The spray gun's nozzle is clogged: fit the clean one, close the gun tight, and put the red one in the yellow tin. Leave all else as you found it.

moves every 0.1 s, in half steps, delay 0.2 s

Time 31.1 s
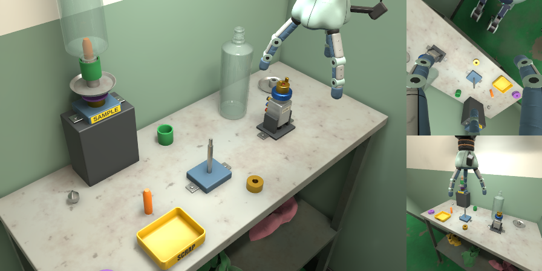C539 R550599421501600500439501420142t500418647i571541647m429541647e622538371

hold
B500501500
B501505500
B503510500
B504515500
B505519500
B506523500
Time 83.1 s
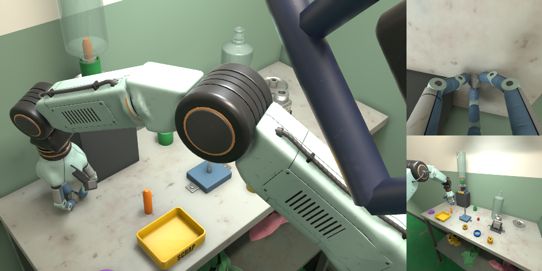C539 R435672406502599516407508464020t500483647i516509647m484509647e509582361

Rt500512494i485491491m515491491
R500500500t500514493i483490490m517490490
Rt500509496i488493494m512493494
hold
R500498500i488492493
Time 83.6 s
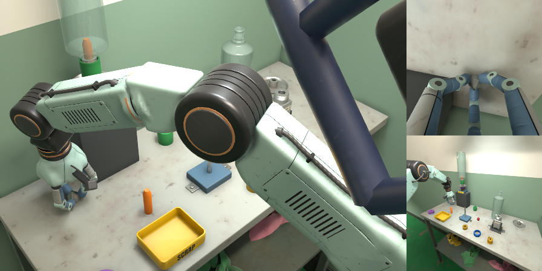C539 R435672406502599516407508464018t500485646i515509646m485509646e509582361

R501488499
R504474499
R520456498500498500500
R538444494500496500500
R564438493500494500500
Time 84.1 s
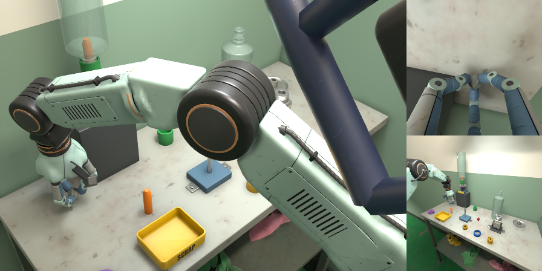C539 R437667406502599516407508464018t500484646i515508646m485509646e512578360

R585442495500492500500
R599446498499488499500t500510495i487493493m512492493
R602452501499484499500t500512494i485492491m514491492
R603458508500482500500t500513494i483491491m516490491
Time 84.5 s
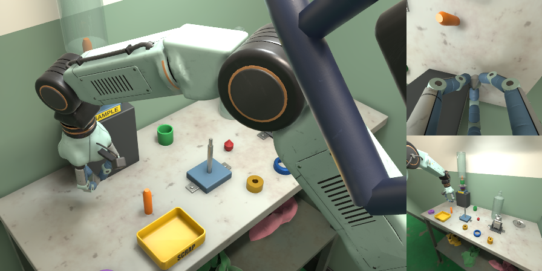C539 R454654405500599516410507458018t500484646i515509646m485509646e527561356

R606462514499480499500t500514493i483490490m517490490
R605464520500480497500m517489490
R602466525500480497500
R603468532500478497500
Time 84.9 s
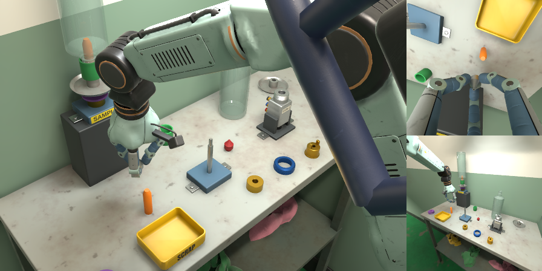C539 R477645407498599516417507445017t500485646i515509646m485509646e544549351

R602470537500478500500
R599472542500478500500
R596474548500480497500
R594476555500480497500
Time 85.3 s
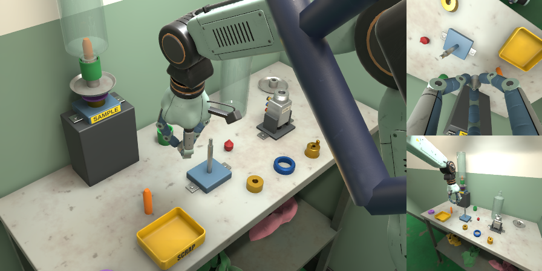C539 R497639414495599515426507433017t500485646i515509646m485509646e555544347

R591476560501478499500
R589480567501478499500
R585482571501478499500
R581486575501478499500
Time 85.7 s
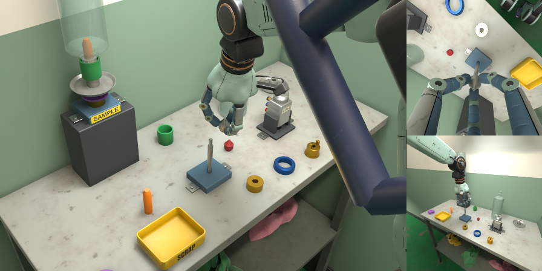C539 R517634426493599514438507422017t500485646i515509646m485509646e561542345

R577488581501478499500t500511495i486491492m514491492
R573492585501478499500t500510495i487492493m512492493
R566494589501480499500t500512495i486491492m514491492
R561500593501482499500t500510495i487492493m513492493
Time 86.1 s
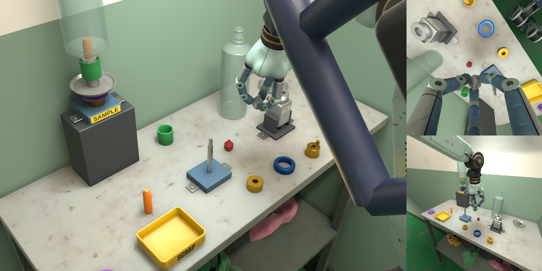C539 R535631443491599513451507413017t500485646i515509646m485509646e562544352

R556508593501484499500t500512495i485491492m514491492
R549520588501488499500t500513493i484490490m516490490
R537528578501490499500t500514493i483490490m517490490
R522536556m516490490
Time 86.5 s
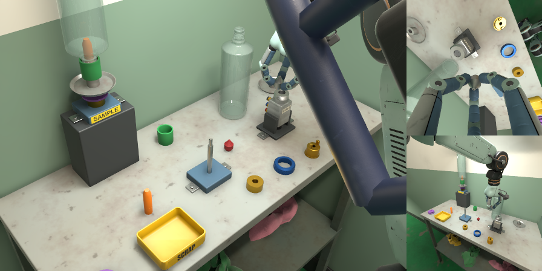C539 R549632465490599511464507407017t500484646i515509646m485508646e564552373

R511540533503496500500
R506534516t500511494i486491491m514491492
R503522506500500500500t500509496i488493494m511493494
R500512500
